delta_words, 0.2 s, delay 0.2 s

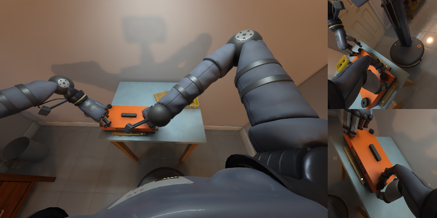R -65 486 249, 5 100 -7, -46 8 88, 33, tips 15 23 124, 24 71 125, 6 71 125, -10 41 62, -22 40 56. L -309 486 257, -8 100 3, -91 -8 41, 35, tips 15 -22 124, 24 -73 125, 7 -71 125, -10 -40 61, -22 -40 56. Base. Head -14 55. Camera 569, 0 82 57, 100 0 0

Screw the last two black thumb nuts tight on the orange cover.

R right 0 ccw 47 tipleft 1 open 1t500500500i499501500m500500500r500500503l500500502 L right 1 up 1 ccw 46 close 1t500501500i500502500m500500500r500500504l500500502
